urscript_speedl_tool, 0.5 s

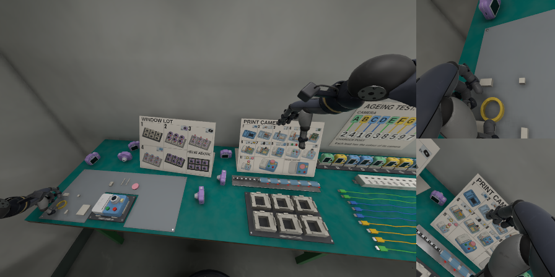R 262 271 347, 0 100 0, -11 0 99, 96, tips 15 -12 123, 21 106 124, 4 106 125, -13 107 122, -28 104 102. L -682 639 290, 11 99 5, 43 0 -90, 26, tips 16 -19 106, 16 -75 108, 6 -44 74, -9 -40 66, -21 -39 59. Base. Camera 658, 0 65 76, 100 0 0

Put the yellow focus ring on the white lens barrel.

speedl(in_tool([0.000, 0.000, 0.000, 0.00, 0.00, 0.00]), a=5) # right
rq_move(0) # right
set_thumb([0.000, 0.000, 0.000]) # right
set_index([0.000, 0.000, 0.000]) # right
set_middle([0.000, 0.000, 0.000]) # right
set_ring([0.000, 0.000, 0.000]) # right
set_little([0.000, 0.000, 0.000]) # right
speedl(in_tool([-0.005, -0.001, 0.030, 0.00, 0.00, 0.00]), a=5) # left
rq_move(185) # left
set_thumb([0.000, 0.000, 0.000]) # left
set_index([0.000, 0.000, 0.000]) # left
set_middle([0.000, 0.000, 0.000]) # left
set_ring([0.000, 0.000, 0.000]) # left
set_little([0.000, 0.000, 0.000]) # left
set_base([0.000, 0.000, 0.000])
